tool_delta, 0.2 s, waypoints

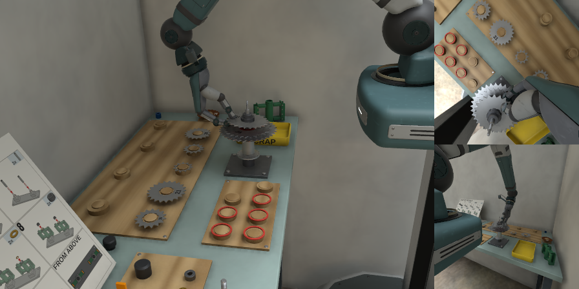R 20 393 970, 87 46 -16, -46 89 4, 0, tips 17 53 119, 24 63 126, 7 63 127. Base. Camera 533, -2 44 90, 100 5 0

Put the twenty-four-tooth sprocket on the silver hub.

R500500500500500500500t500497500i500503500m500503500 B500500500
